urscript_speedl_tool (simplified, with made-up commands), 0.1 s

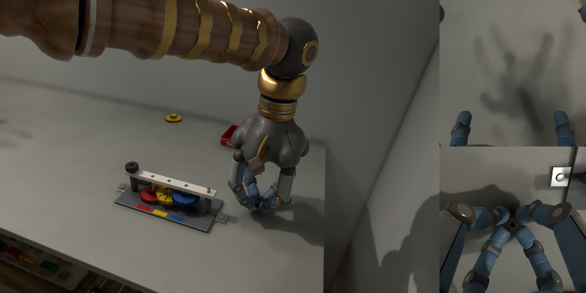R 99 346 403, -1 100 1, -41 -1 91, 18, tips 0 -20 178, 19 0 179, 0 18 178, -18 0 178. L -696 240 645, 63 69 -37, -20 -31 -93, 195, tips 0 110 179, 110 0 179, 0 -110 179, -110 0 179. Base. Camera 374, 3 50 87, 100 -6 0

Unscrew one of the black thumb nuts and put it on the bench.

right: speedl(in_tool([0.002, 0.000, 0.030, 0.00, 0.00, 0.00]), a=5)
right: rq_move(250)
right: set_thumb([0.000, 0.000, 0.000])
right: set_index([0.000, 0.000, 0.000])
right: set_middle([0.000, 0.000, 0.000])
right: set_ring([0.000, 0.000, 0.000])
left: speedl(in_tool([0.000, 0.000, 0.000, 0.00, 0.00, 0.00]), a=5)
left: rq_move(0)
left: set_thumb([0.000, 0.000, 0.000])
left: set_index([0.000, 0.000, 0.000])
left: set_middle([0.000, 0.000, 0.000])
left: set_ring([0.000, 0.000, 0.000])
set_base([0.000, 0.000, 0.00])
